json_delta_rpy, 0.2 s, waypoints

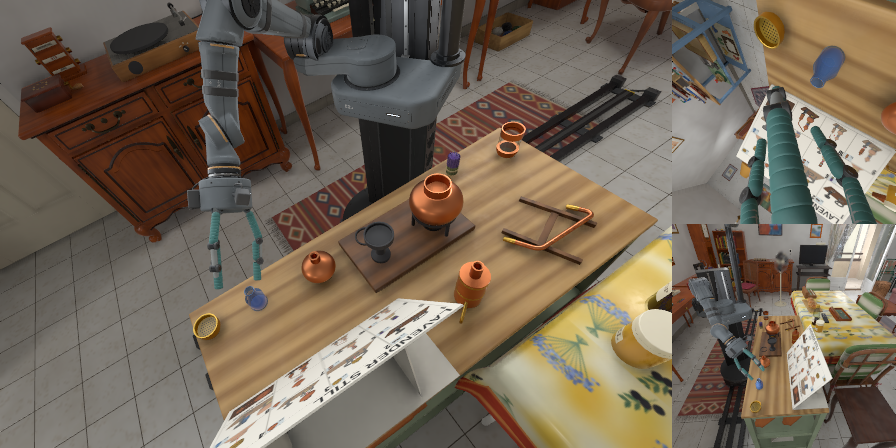R 704 -11 155, 71 35 -62, -56 -25 -79, 86. Base. Camera 828 414 722, -46 -41 -79, -49 86 -16

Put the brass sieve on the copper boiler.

{"arm": {"position": {"x": 33.7, "y": -32.1, "z": -27.0}, "rotation": {"roll": -0.3, "pitch": -0.6, "yaw": -4.5}}}
